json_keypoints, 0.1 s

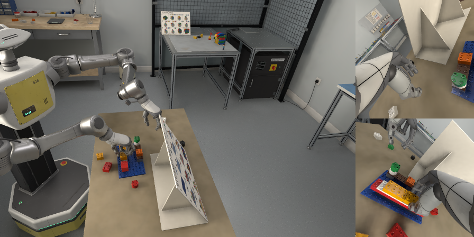R 654 -10 75, 1 0 -100, 82 57 1, 25, tips 15 29 134, 26 70 135, 8 71 135, -11 46 60. L 699 218 102, 0 0 -100, -100 0 0, 43, tips 14 -21 134, 25 -80 135, 7 -81 136, -11 -43 71. Base. Camera 1134 -664 884, -25 76 -59, 93 36 7
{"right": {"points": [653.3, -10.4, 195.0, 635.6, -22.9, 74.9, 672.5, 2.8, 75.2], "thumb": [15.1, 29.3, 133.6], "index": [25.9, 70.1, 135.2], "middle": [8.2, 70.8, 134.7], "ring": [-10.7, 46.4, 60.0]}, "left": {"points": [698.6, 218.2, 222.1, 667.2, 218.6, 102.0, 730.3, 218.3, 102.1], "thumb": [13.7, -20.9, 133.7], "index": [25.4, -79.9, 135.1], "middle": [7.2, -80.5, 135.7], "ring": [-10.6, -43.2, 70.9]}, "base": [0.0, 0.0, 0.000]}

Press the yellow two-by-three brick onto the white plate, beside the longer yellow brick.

{"right": {"points": [653.1, -10.6, 184.9, 640.9, -19.0, 64.9, 665.9, -1.6, 65.0], "thumb": [19.1, 70.2, 115.6], "index": [22.6, 49.2, 127.3], "middle": [6.1, 50.1, 125.5], "ring": [-10.7, 46.0, 60.1]}, "left": {"points": [698.6, 218.2, 221.9, 667.3, 218.6, 101.9, 730.2, 218.3, 102.0], "thumb": [13.5, -20.6, 134.2]}}
